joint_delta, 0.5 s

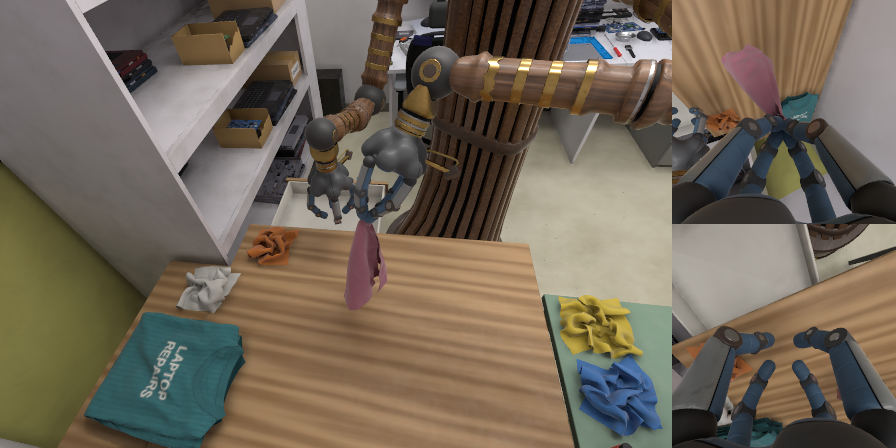R joints 13 15 -38 101 10 -113 -32, 586 -66 937, 0 0 -100, 50 87 0, 44, tips 0 -32 179, 32 0 179, 0 32 179, -32 0 179. L joints 57 82 -99 128 47 -74 -25, 681 189 1189, 54 -8 -84, 19 98 3, 1, tips 0 9 180, 13 0 181, 1 -11 179, -9 -1 179. Torso joints 544. Base. Camera 1010 542 1699, -38 -55 -74, -74 66 -11

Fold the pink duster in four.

R500500500500500500500501t500500500i500500500m500500500r500500500 L483536482488514536412499t500483489i473500483m499524485r523501485 B500500500
